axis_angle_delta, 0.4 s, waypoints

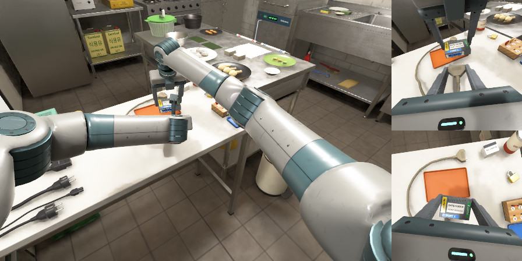R 871 -289 96, 34 -6 -94, -20 -98 -1, 91. L 765 -251 75, 82 -22 -53, -26 -96 0, 54. Camera 133 -42 585, 68 -35 -65, -46 -89 0

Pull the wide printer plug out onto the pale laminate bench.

right position: 6.3 2.8 -1.5; rotation: -0.09 -0.80 0.59 13.4; gripper: 8.1
left position: 3.3 1.3 -5.0; rotation: -0.35 0.17 0.92 0.3; gripper: 4.4
